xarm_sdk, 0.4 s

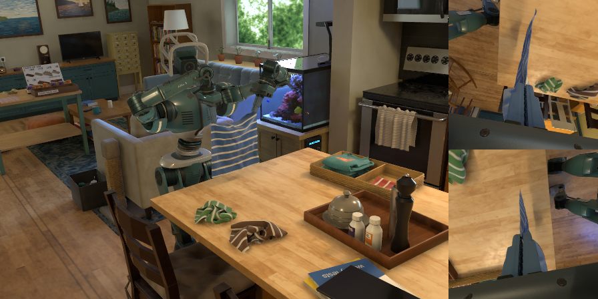R 415 -99 328, 0 13 -99, -100 -3 0, 3. L 411 133 326, 2 -50 -87, 100 3 1, 2. Base. Camera 1963 -1117 843, -78 53 -33, 58 81 -5
right.set_servo_cartesian([415.4, -99.3, 328.3, -179.8, 7.6, -88.1])
right.set_gripper_position(20)
left.set_servo_cartesian([410.8, 133.2, 325.9, 179.5, 29.8, 91.2])
left.set_gripper_position(13)
base.move(0.0, 0.0, 0.0)

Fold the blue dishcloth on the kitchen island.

right.set_servo_cartesian([415.2, -99.4, 328.4, -179.8, 7.7, -88.0])
right.set_gripper_position(36)
left.set_servo_cartesian([410.9, 133.1, 325.9, 179.6, 29.8, 91.1])
left.set_gripper_position(3)
base.move(0.9, 52.2, 0.2)
